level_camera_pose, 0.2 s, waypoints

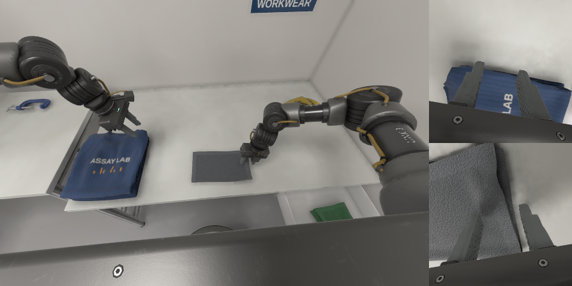R 157 661 354, -14 99 -1, 99 14 2, 47. L -298 452 382, 25 96 13, 0 14 -99, 41. Base. Head -5 55. Camera 1454, 0 82 57, 100 0 0
R539665338486599499599514502047 L426613345525596513500514401041 B500500500 E500500

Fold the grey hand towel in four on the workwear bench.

R539668338486599499599514502047 L426613346 E501500
